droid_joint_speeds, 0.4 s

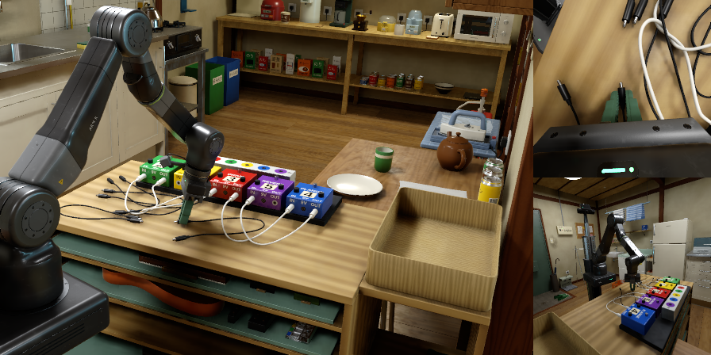R joints -4 50 82 12 59 -141, 544 10 16, -19 17 -97, 67 74 0, 11. Torso joints 449. Base. Camera -536 -970 720, 77 52 -37, 57 -82 5

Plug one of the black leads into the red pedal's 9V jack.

[0.00, -0.04, 0.00, 0.00, 0.04, 0.03, 1.00, 0.000, 0.000, 0.000, 0.000]
